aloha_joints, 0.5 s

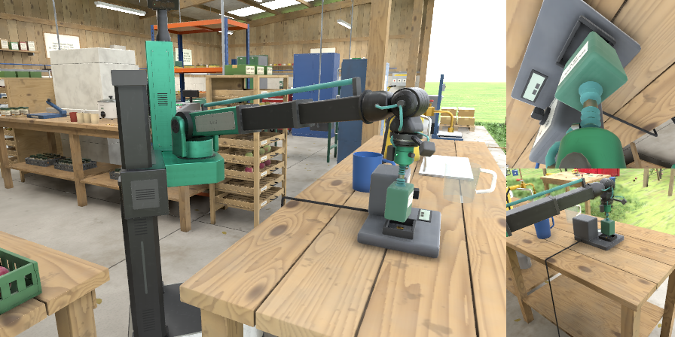R joints 64 98 216 178 0 -99 -156, 429 -777 148, -1 1 -100, -100 -3 1, 0. Torso joints 578. Camera -142 -1447 393, 28 93 -24, 96 -29 0
[1.117, 1.712, 0.216, 0.178, -0.003, -1.720, -2.717, 0.00, 0.578]

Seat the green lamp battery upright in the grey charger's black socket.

[1.107, 1.710, 0.217, 0.179, 0.003, -1.711, -2.821, 0.00, 0.578]
